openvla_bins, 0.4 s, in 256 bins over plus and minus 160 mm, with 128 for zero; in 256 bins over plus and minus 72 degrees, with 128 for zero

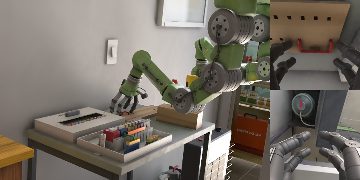R 330 21 1909, -8 98 21, 90 16 -42, 14, tips 19 -15 146, 18 15 147, -18 15 147, -18 -16 147. L -59 92 1638, -35 86 38, -59 12 -80, 81, tips 18 47 147, 18 -50 147, -18 -46 146, -18 46 146. Base. Camera 1313, 8 -98 -21

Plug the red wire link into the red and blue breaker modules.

128 128 128 128 128 128 29 128 128 128 128 128 128 128 128 128 128 128 128 127 132 130 115 131 110 158 128 128 128 128 128 128 128 128 128 128 128 128 128 128 128
